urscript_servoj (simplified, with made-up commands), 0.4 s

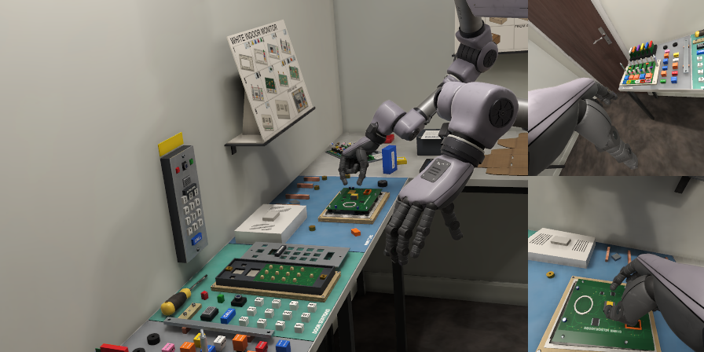R joints -36 19 97 -19 -33 97, 272 -415 88, 29 27 -92, 51 -85 -9, 16, tips 15 24 124, 22 67 126, 5 44 73, -11 40 65, -27 38 58. L joints 22 23 85 23 -71 -2, 592 425 283, 0 0 -100, -100 0 0, 96, tips 15 12 123, 26 -105 124, 5 -106 125, -16 -106 122, -40 -102 103. Torso joints 734. Base. Camera 1113 1197 706, -31 -90 -30, -93 36 -11
right: servoj([-0.6253, 0.3390, 1.6932, -0.3308, -0.5734, 1.6875])
right: rq_move(212)
right: set_thumb([0.015, 0.024, 0.124])
right: set_index([0.022, 0.067, 0.126])
right: set_middle([0.005, 0.044, 0.073])
right: set_ring([-0.011, 0.040, 0.065])
right: set_little([-0.027, 0.038, 0.058])
left: servoj([0.3859, 0.3959, 1.4880, 0.4059, -1.2346, -0.0335])
left: rq_move(0)
left: set_thumb([0.015, 0.012, 0.123])
left: set_index([0.026, -0.105, 0.124])
left: set_middle([0.005, -0.106, 0.125])
left: set_ring([-0.016, -0.106, 0.122])
left: set_little([-0.040, -0.102, 0.103])
set_torso([0.734])
set_base([0.000, 0.000, 0.0000])

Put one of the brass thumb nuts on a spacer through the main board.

right: servoj([-0.6309, 0.3433, 1.7041, -0.3271, -0.5788, 1.6879])
right: rq_move(191)
right: set_thumb([0.014, 0.017, 0.126])
right: set_index([0.023, 0.078, 0.128])
right: set_ring([-0.011, 0.040, 0.066])
right: set_little([-0.027, 0.038, 0.059])
set_base([0.000, 0.000, 0.0003])
